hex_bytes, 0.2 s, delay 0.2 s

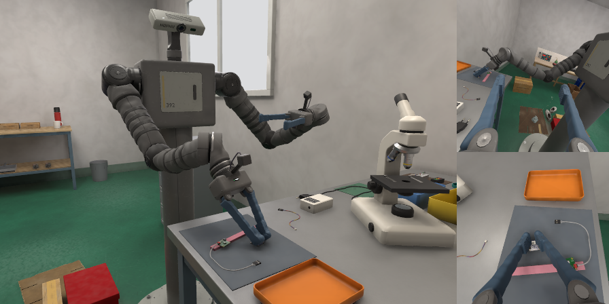R 73 308 591, 49 74 -47, -69 0 -72, 9. L 170 83 1058, -84 7 -54, -54 -13 83, 124. Camera 1150, 0 19 98, 100 0 0

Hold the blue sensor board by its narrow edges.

8288037918016FE803BE9800800800800800800000
